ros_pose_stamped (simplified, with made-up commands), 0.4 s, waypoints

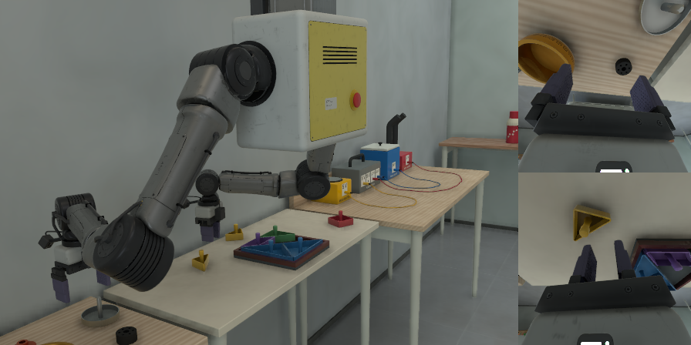R 447 -149 855, 0 0 -100, 24 -97 0, 32. L 346 383 905, 0 0 -100, 0 -100 0, 94. Base. Camera -602 995 1357, 59 -79 -19, -81 -59 -4
right_pose: {position: {x: 0.4470, y: -0.1485, z: 0.8549}, orientation: {x: 0.993, y: 0.120, z: -0.002, w: 0.001}}
right_gripper: {position: 0.0316}
left_pose: {position: {x: 0.3461, y: 0.3832, z: 0.9052}, orientation: {x: -1.000, y: 0.000, z: 0.000, w: 0.001}}
left_gripper: {position: 0.0940}
base: {forward: 0.0000, left: 0.0000, turn_left: 0.000}

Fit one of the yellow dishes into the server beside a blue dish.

right_pose: {position: {x: 0.4584, y: -0.1147, z: 0.8416}, orientation: {x: 0.993, y: 0.120, z: 0.000, w: 0.000}}
left_pose: {position: {x: 0.3459, y: 0.3830, z: 0.9054}, orientation: {x: -1.000, y: 0.000, z: 0.000, w: 0.000}}
